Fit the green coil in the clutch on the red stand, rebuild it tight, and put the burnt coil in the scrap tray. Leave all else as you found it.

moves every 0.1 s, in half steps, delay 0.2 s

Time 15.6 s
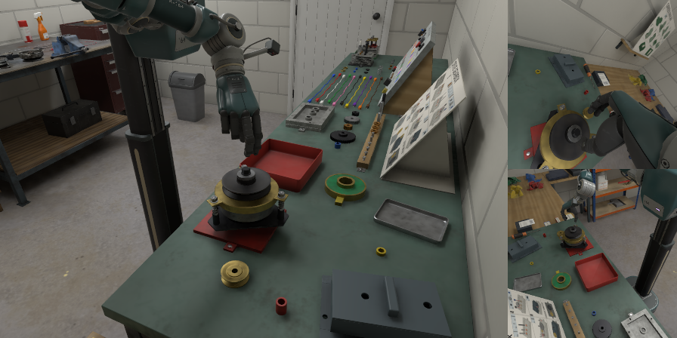C530 R492579409500600500525500403045t515516624i524574626m506578625r490540566l479539560e423494391

Rt500503500m500495500
Rt500503500
Rt500505499i500496499m500496499r500500499
R500500504t500501500i500499500m500499500
R499500507t500501500
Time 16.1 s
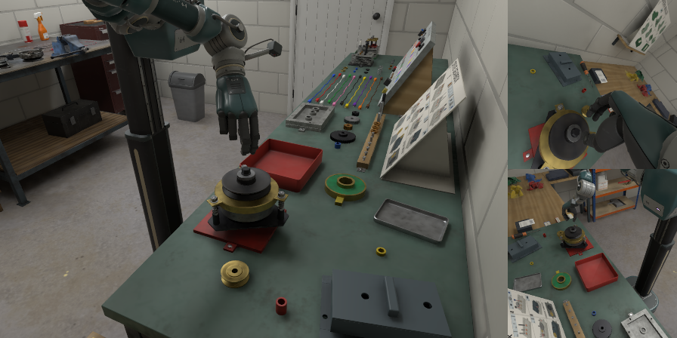C530 R491580409500600500522500403027t515525624i524567626m506567625r490540566l479539560e426492392

R499498507t500499500
hold
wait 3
R498498501
R496496495497502499500
R490492489497504499500
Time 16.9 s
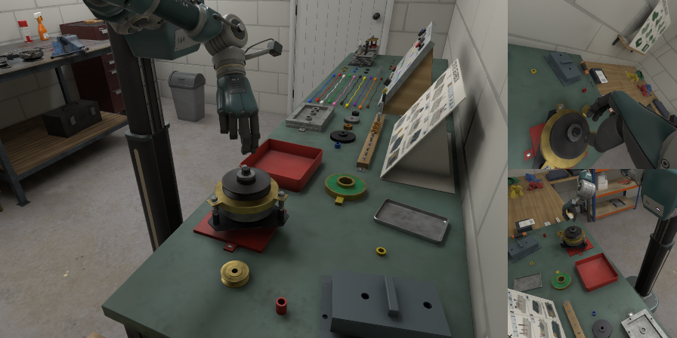C530 R491579409500600500522500403025t515527624i524566626m506567625r490540566l479539559e426492392

R487488482496506500500e478496500
R481486476496506500500e472492502
R479484470494508501500e468492502
R475482468493510499500e461496501
R472480465493512499500e456498501
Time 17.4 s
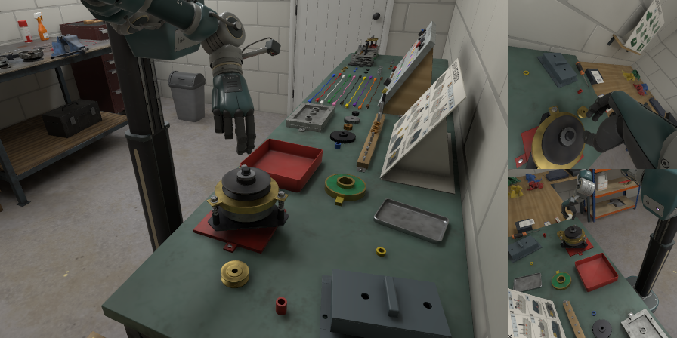C530 R489578405500600498519498402025t515527624i524566626m506567625r490540566l479539559e423491392

R466480463493512499500e449502500
R464482462496512500500e445504502
R460484464496514500500e444506503
R458484465496514500500e445512505
R458488469496514500500e444518503
